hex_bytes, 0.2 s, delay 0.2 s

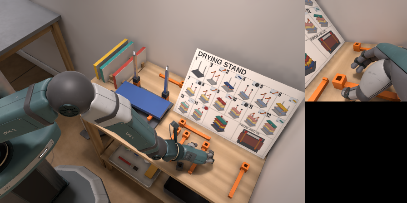R 197 829 406, 42 71 57, 81 0 -59, 46, tips 15 16 124, 24 77 126, 7 77 125. Base. Camera 874, 0 79 61, 100 -1 0

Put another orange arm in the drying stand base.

80C8038958157FE7E5868800800800800800800800800800800800800
